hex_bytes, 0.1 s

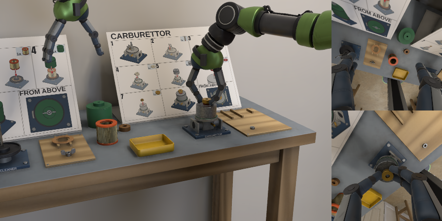R 112 323 1111, 0 100 -1, 94 0 -35, 17, tips 0 -18 144, 12 14 146, -12 18 147. L -245 184 1074, -2 100 3, 82 0 57, 126, tips 0 75 145, 12 -74 147, -12 -74 147. Base. Camera 423, 0 31 95, 100 1 0

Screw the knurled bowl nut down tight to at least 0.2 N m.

800800800800800800D538008008008008177F780080C7F6800800800800800800000800800800800800800800800800800800800
